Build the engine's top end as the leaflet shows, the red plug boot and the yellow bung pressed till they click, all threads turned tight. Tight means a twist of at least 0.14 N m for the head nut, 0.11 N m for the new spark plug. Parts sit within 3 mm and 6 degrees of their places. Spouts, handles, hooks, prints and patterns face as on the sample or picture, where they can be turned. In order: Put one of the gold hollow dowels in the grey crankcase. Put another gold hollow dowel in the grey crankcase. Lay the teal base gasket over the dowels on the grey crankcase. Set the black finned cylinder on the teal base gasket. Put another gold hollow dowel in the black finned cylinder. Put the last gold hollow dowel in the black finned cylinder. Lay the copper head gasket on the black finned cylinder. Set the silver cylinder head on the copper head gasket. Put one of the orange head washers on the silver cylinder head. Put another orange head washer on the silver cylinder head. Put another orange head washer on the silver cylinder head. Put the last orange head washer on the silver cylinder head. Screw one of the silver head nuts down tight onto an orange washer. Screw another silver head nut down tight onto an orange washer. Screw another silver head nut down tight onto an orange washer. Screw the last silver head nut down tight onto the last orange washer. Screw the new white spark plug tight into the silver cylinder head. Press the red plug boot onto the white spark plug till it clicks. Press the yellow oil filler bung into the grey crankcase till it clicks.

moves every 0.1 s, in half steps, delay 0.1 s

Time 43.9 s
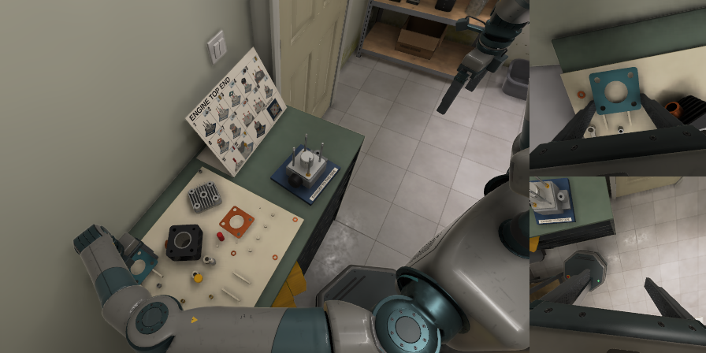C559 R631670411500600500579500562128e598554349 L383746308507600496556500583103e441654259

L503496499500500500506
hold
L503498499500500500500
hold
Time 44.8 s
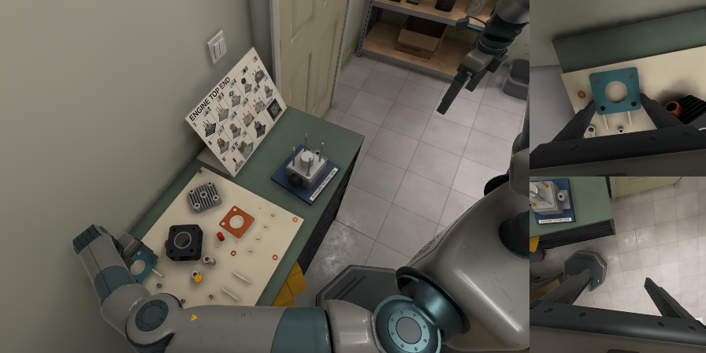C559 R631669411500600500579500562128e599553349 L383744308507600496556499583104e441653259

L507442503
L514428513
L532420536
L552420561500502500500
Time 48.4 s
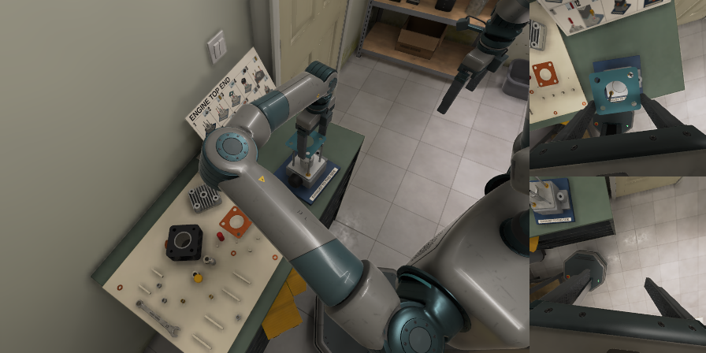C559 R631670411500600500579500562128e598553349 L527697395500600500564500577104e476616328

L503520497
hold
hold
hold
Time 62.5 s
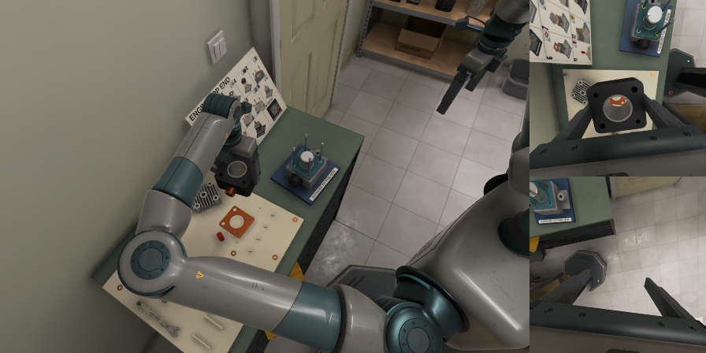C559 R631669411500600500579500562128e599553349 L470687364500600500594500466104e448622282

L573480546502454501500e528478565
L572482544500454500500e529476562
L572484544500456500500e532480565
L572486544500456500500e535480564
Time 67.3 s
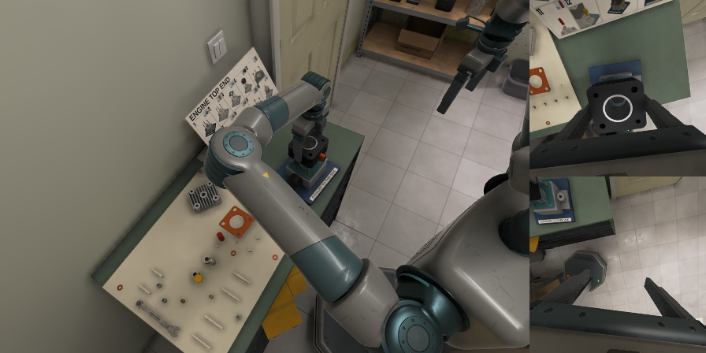C559 R631670411500600500579500562128e599553349 L523709399500600500564500577104e477621331

L500542496e501528512
L502532496e502524510
L502516496e501516507
L502502496e502508505
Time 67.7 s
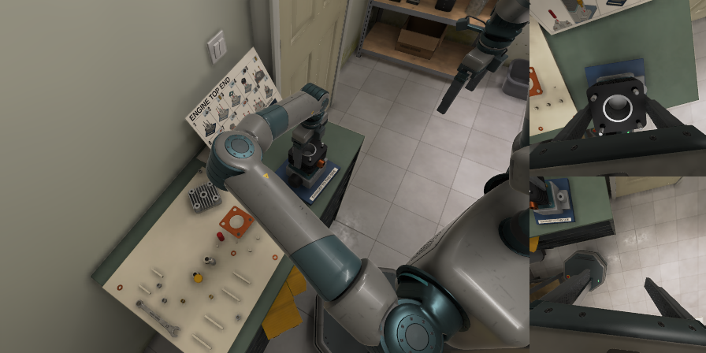C559 R631670411500600500579500562128e599553349 L523719399500600500564500577104e477626333

Le500500500
hold
hold
L501494498
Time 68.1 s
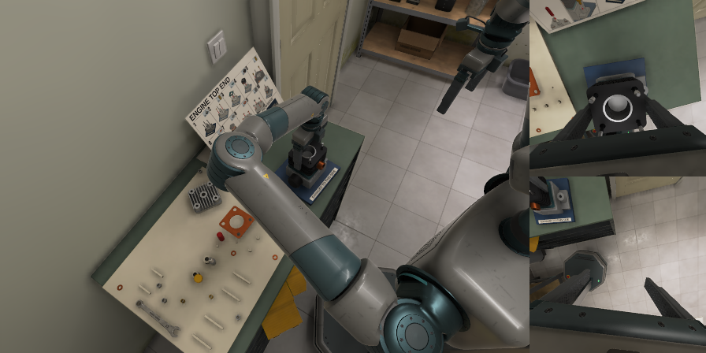C559 R631670411500600500579500562128e599553349 L523720399500600500564500577104e477626333

L501498498
L501502498
L502502496
L502504496
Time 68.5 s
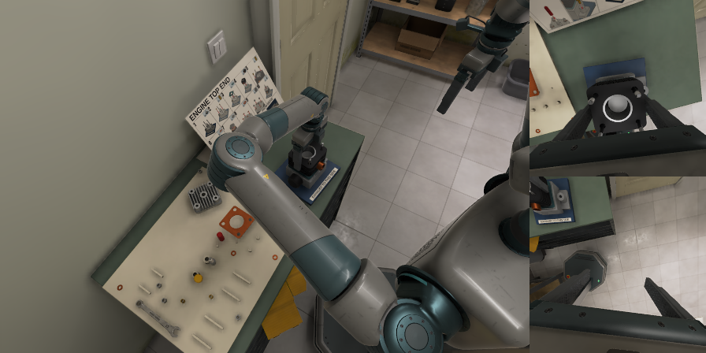C559 R631670411500600500579500562128e599553349 L523721399500600500564500577104e477627333

L502506496
hold
hold
L500496496
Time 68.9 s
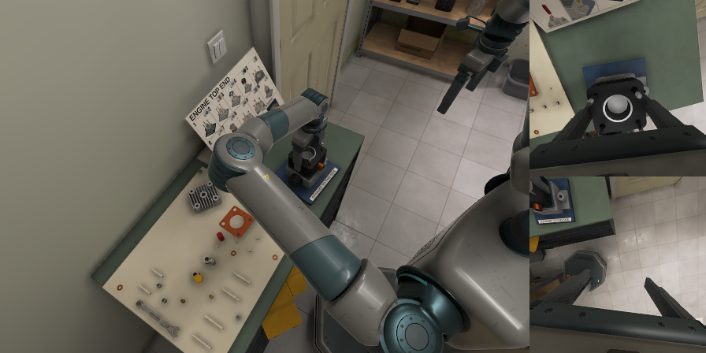C559 R631670411500600500579500562128e599553349 L523722399500600500564500577104e477628333

L500492496
hold
hold
hold
L502498496500500500514
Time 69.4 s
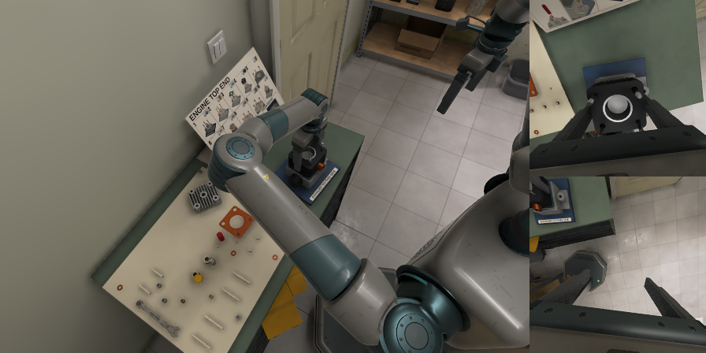C559 R631670411500600500579500562128e599553349 L523722399500600500564500577104e477628333

hold
hold
hold
L498492499
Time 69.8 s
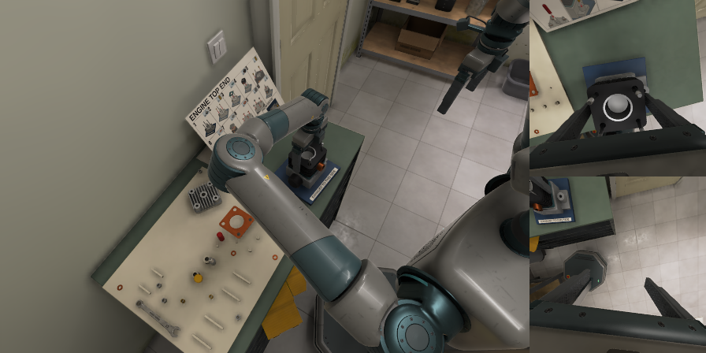C559 R631669411500600500579500562128e599553349 L523722399500600500564500577118e477628333

L498476499
L501448498
L502418496
L502406496
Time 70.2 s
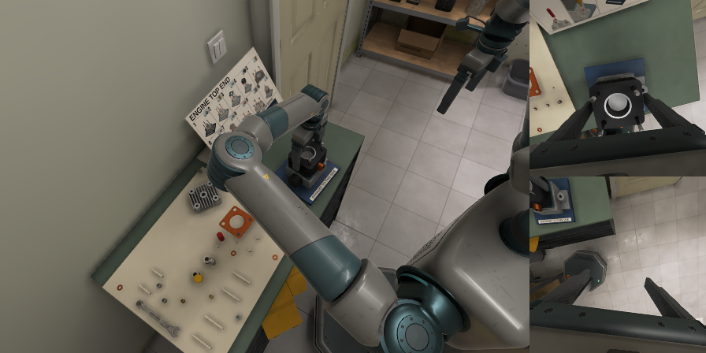C559 R631670411500600500579500562128e599553349 L523717399500600500564500577118e477626333

L501418498
L499446497
L499474497
hold
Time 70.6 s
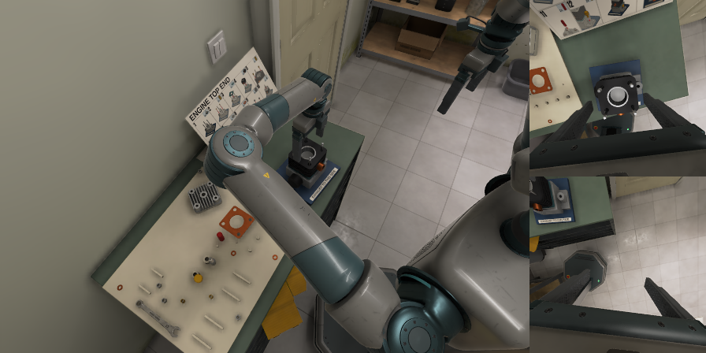C559 R631670411500600500579500562128e599553349 L523704399500600500564500577118e477619330

L501498498
hold
hold
hold
L500482496500500500460e503486497
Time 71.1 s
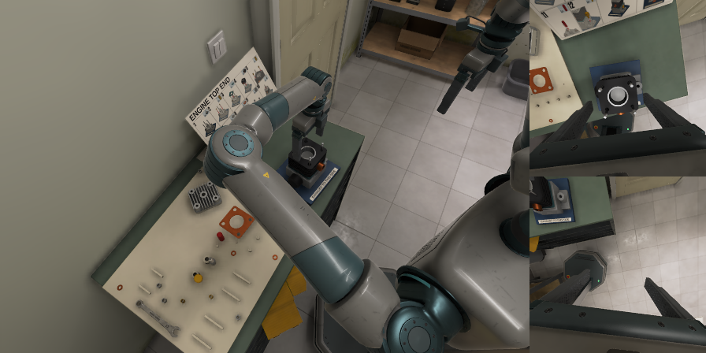C559 R631670411500600500579500562128e599553349 L523704399500600500564500577118e477618330

L495466491500500500460e500480491
L482452472500502500460e485470471
L465454447500506500460
L444472420500508500462
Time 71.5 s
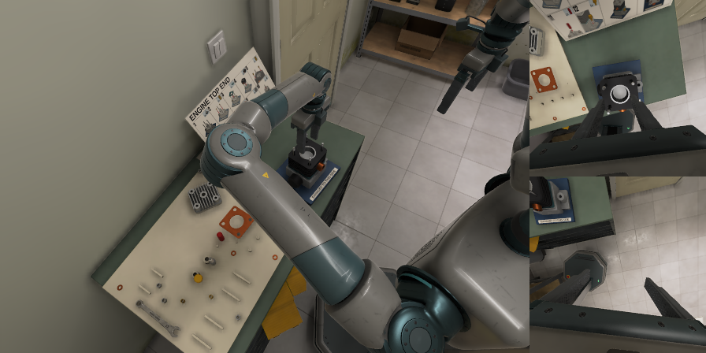C559 R631670411500600500579500562128e599553349 L522698397500600500565500576046e477615328

L429496400500510500500
L422518392500512500500
L421530389500514500500
L424534391498514499500
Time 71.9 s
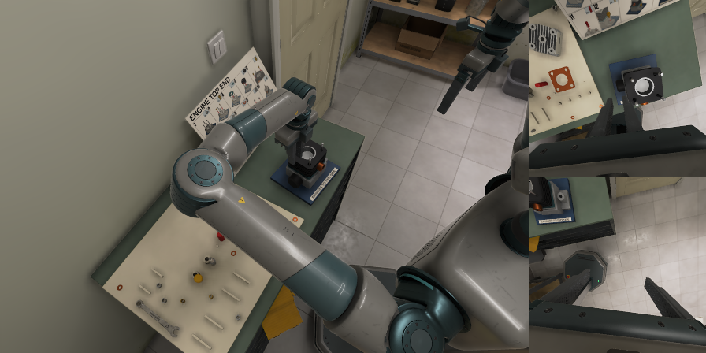C559 R631669411500600500579500562128e599553349 L508699378500600501570500571023e461614308

L426536392498512499500e439526393
L426536392497512501500e444526391
L424536391499512502500e449528385
L424536391499512502500e454532383
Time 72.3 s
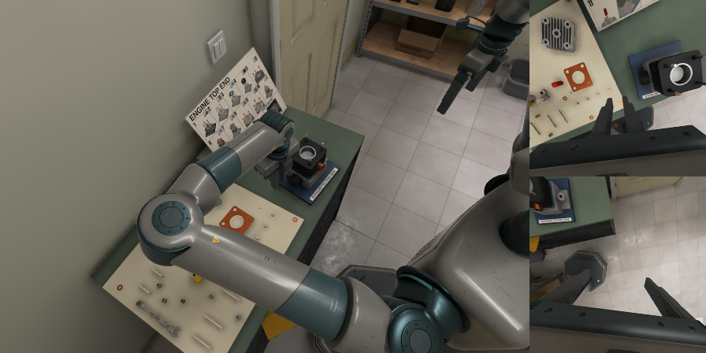C559 R631669411500600500579500562128e599553349 L494705359500600501576500565023e451618288

L423536393500512500500e462536380
L423536393498512499500
L423536393498512499500
L423536393497512501500
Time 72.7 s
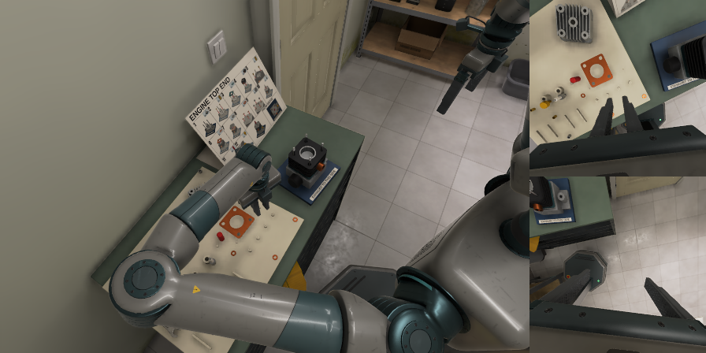C559 R631669411500600500579500562128e599553349 L482711343500600501580499560023e446623271

L426536392499512502500e492540373
L425534394499512502500e499540372
L425536394499512502500e507538374
L425534394499512502500
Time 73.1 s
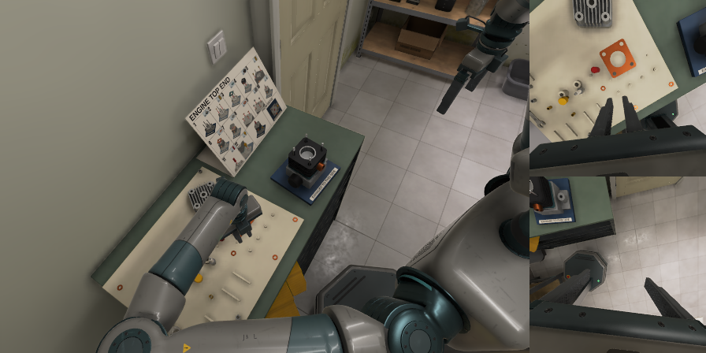C559 R631669411500600500579500562128e599553349 L468718324500600501584500554023e443631248

L425536394499512502500
L427536394500512500500
L428536397498512499500
L433538406499512502500
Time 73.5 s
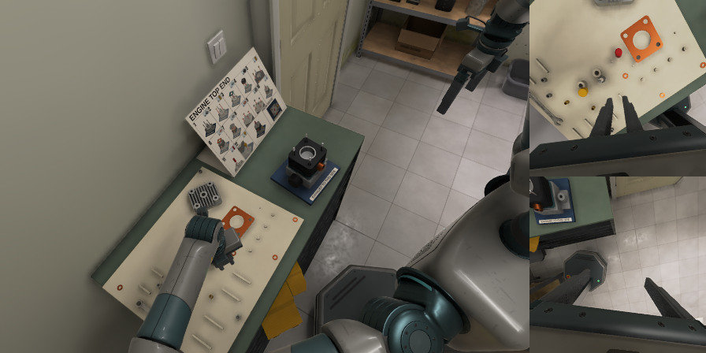C559 R631669411500600500579500562128e599553349 L455725305500600501588499548023e447639225

L440540414499510502500
L450546427499508502500
L460548442499506502500
L476548465
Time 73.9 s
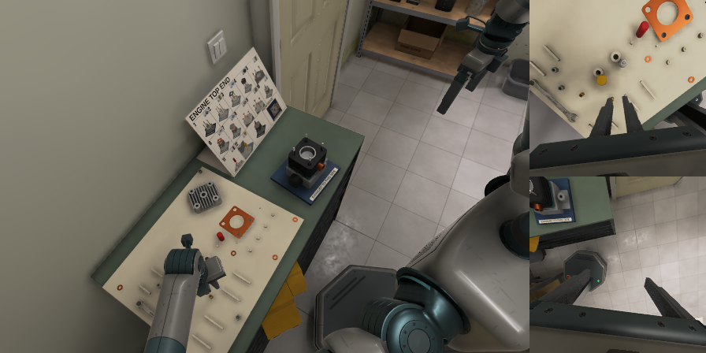C559 R631669411500600500579500562128e599553350 L444733291500600501591499542023e452646209

L490542482
L500528496
hold
hold
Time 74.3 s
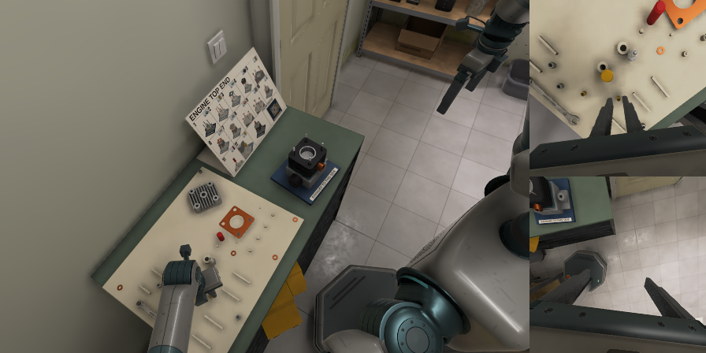C559 R631669411500600500579500562128e599554350 L441740288500600500591500541023e454649207

hold
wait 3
L504496502
hold
hold
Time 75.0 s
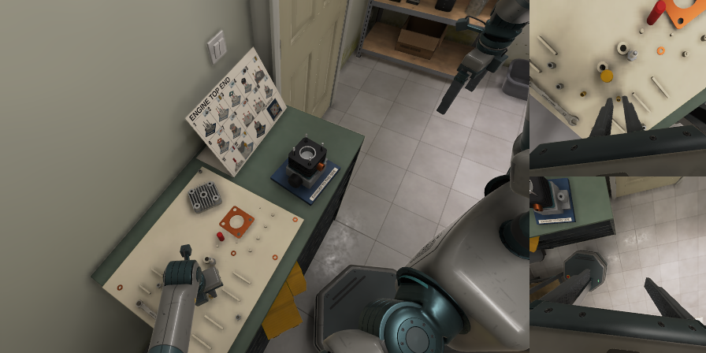C559 R631669411500600500579500562128e598554350 L441740288500600500591500541023e454649207

L504498502
hold
hold
L504508500
L504518500
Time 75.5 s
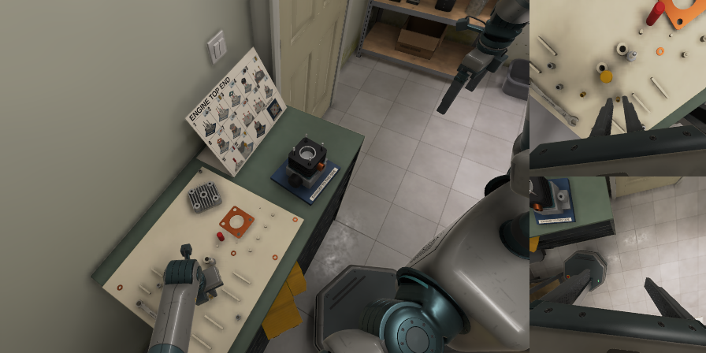C559 R631669411500600500579500562128e598554350 L442740288500600500591500541023e453649207

L505524498
L503520499
hold
hold
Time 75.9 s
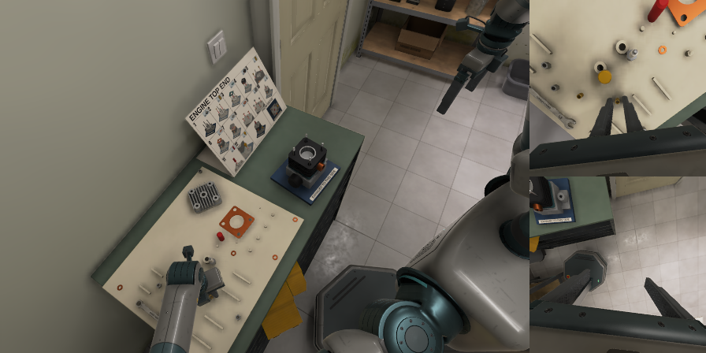C559 R631669411500600500579500562128e598554350 L442744288500600500591500541023e453649208

hold
hold
L503498499500500500477
hold
hold
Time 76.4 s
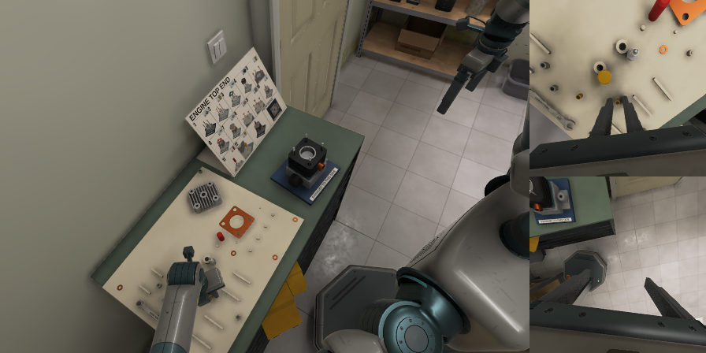C559 R631669411500600500579500562128e599554350 L442744288500600500591500541010e453649208

hold
L502490501
L502476501
L512458512
L530442531
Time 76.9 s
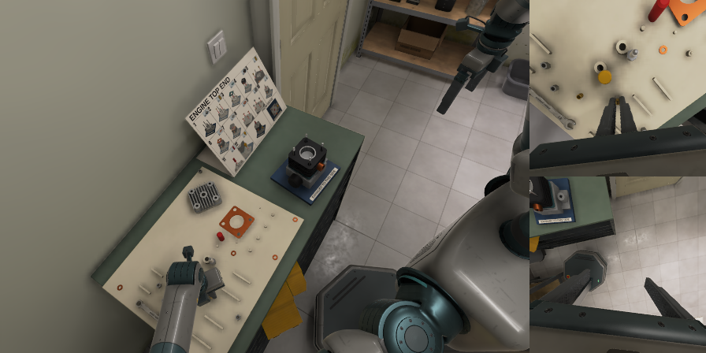C559 R631669411500600500579500562128e599554350 L442743288500600500591500541010e453649208

L550434555e480474544
L565434575500502500500e470464570
L575442587
L579450593
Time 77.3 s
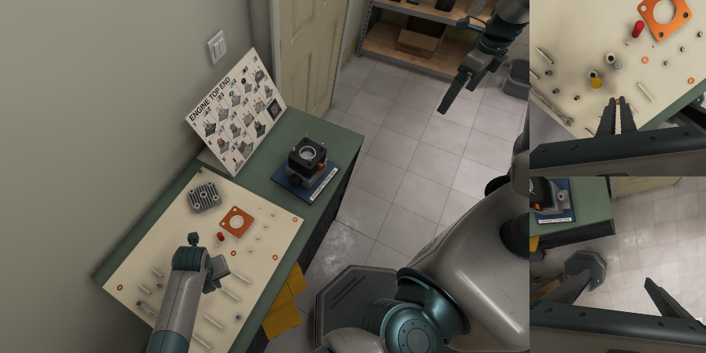C559 R631669411500600500579500562128e599553350 L450732298499600500591500541010e449644217

L581454594
L581454594e473458613
L582454594e479454620
L582454594501502498500e486450623
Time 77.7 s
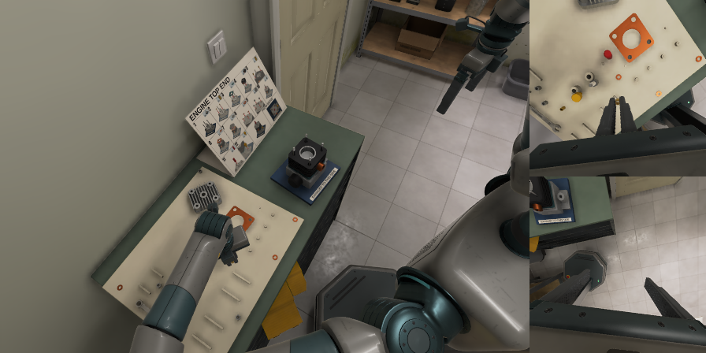C559 R631669411500600500579500562128e598553350 L462725312499600500591501541010e445639231

L582456594e492458628
L581454594e499460627
L581454594e508460629
L581456594
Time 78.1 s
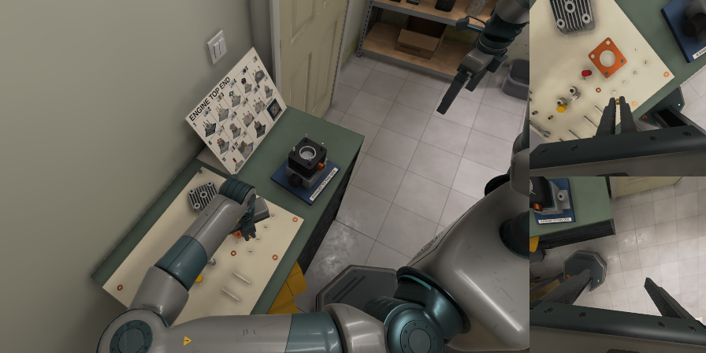C559 R631669411500600500579500562128e598553349 L477716331500600500592500540010e443629259

L582456594
L582456594
L582456594500502500500e534462623
L582456596
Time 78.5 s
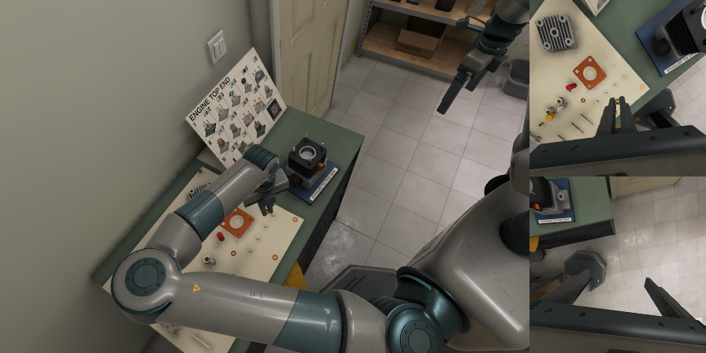C559 R631669411500600500579500562128e598553349 L490709346500600500592500540010e446624275

L582456594
L581454594
L579456593
L579456593e560472600
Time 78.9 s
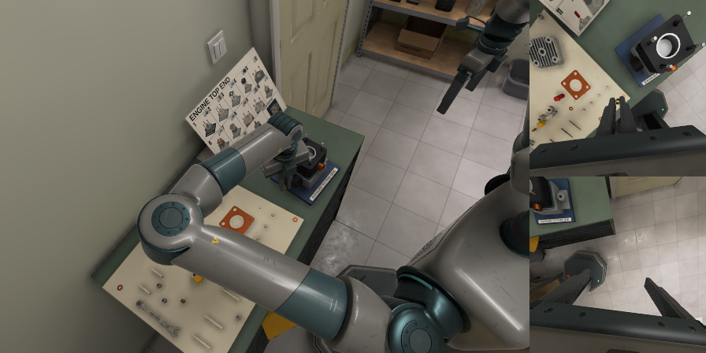C559 R631669411500600500579500562128e598553349 L504702363500600499592500539010e454617296

L577462587e563476594
L574466584e564478586
L564478573
L552494561
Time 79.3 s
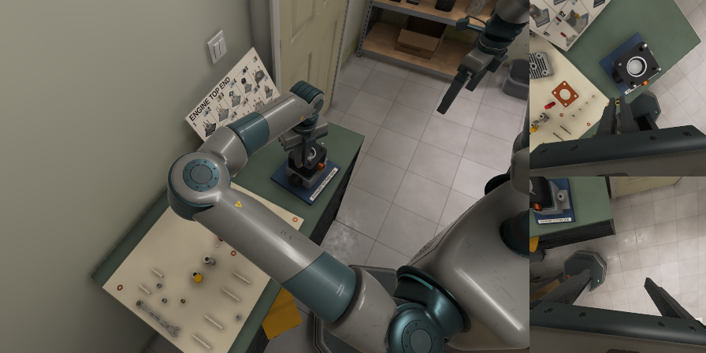C559 R631670411500600500579500562128e598553349 L518695380500600499592500539010e468612317

L535510540
L520524520
L506524505
L501516498
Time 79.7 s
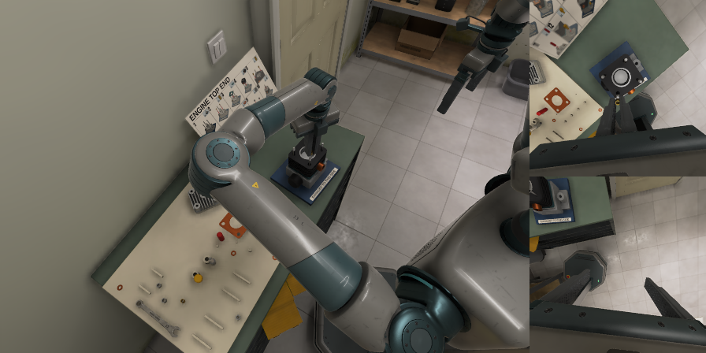C559 R631670411500600500579500562128e599553349 L524697387500600500592500539010e472614323

hold
hold
hold
hold
hold
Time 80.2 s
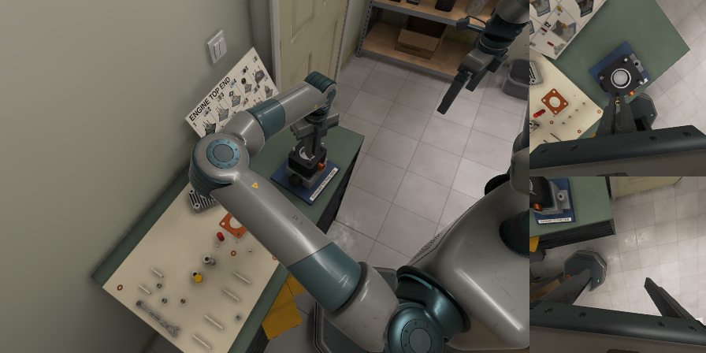C559 R631670411500600500579500562128e599553349 L524698387500600500592500539010e472615323

L499500497
hold
L500500496
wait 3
L501502498
L501508498
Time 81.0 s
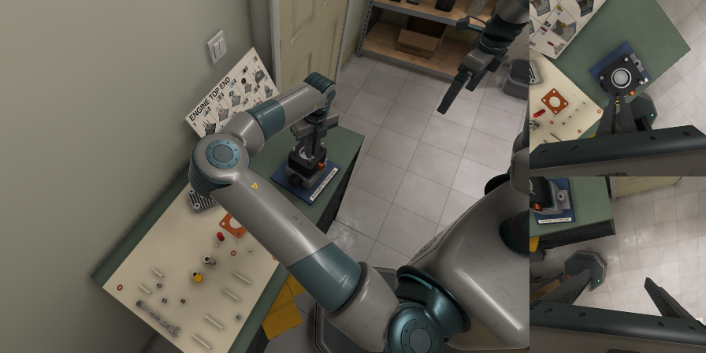C559 R631670411500600500579500562128e599553349 L524699387500600500592500539010e471615323

L501512498
L501514498
L501512498
L502510496
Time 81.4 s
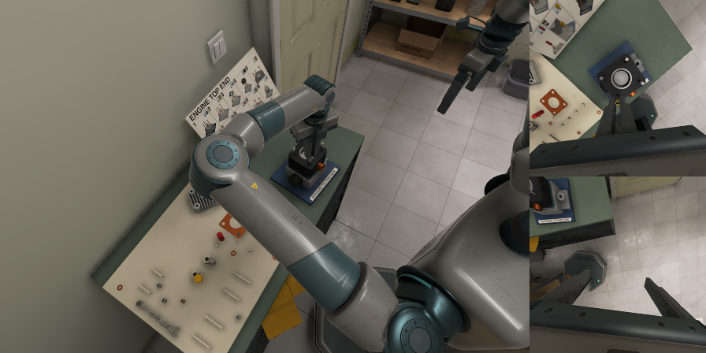C559 R631670411500600500579500562128e599553349 L524701387500600500592500539010e471616323

L502506496
hold
L501500498
hold
hold
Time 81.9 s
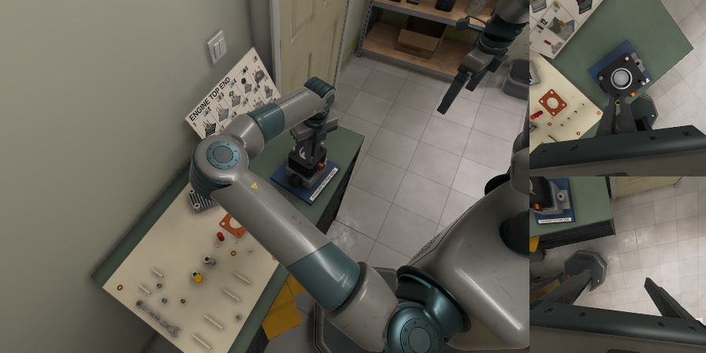C559 R631670411500600500579500562128e599553349 L524702387500600500592500539010e471617323

L501514498
L501530498
L501544498
L501548498
L501542498
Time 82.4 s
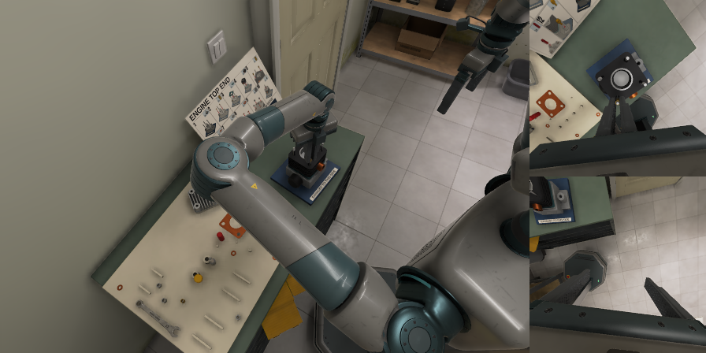C559 R631670411500600500579500562128e599553349 L524707387500600500592500539010e471620324

L501534498
L501532498
L501532498
L501524498
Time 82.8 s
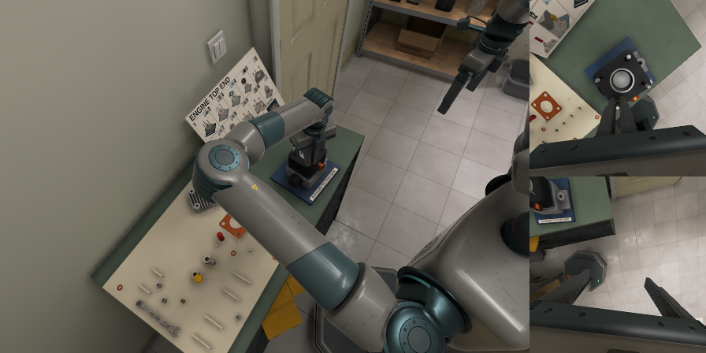C559 R631669411500600500579500562128e598553349 L524711387500600500592500539010e470622325

hold
L501506498
L501500498
hold
hold
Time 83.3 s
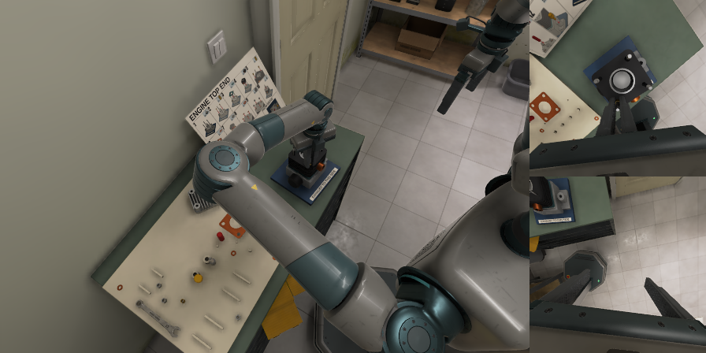C559 R631670411500600500579500562128e598553349 L524713387500600500592500539010e470623325

hold
L501498498500502500512
hold
hold
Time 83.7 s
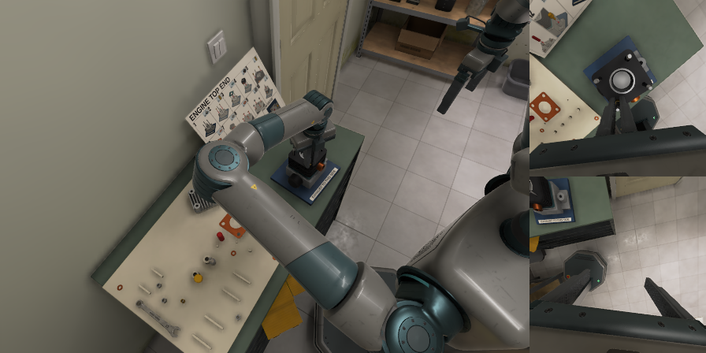C559 R631670411500600500579500562128e599553349 L524713387500600500592500539022e470623325

L501498498
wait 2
L501482498
L501462498
L501426498
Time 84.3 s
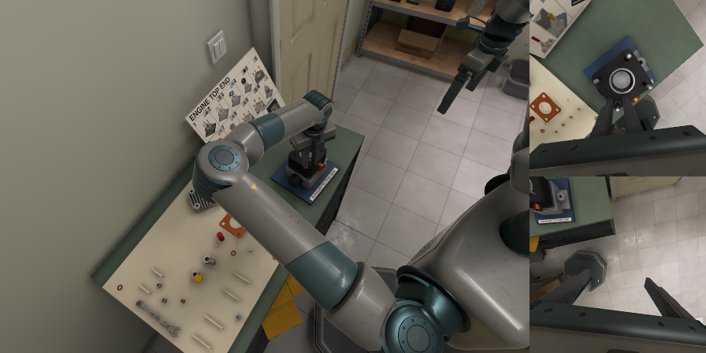C559 R631670411500600500579500562128e599553349 L524712387500600500592500538022e470622325

L500398496
L493378490e504432471
L484378482
L466400463500498500500
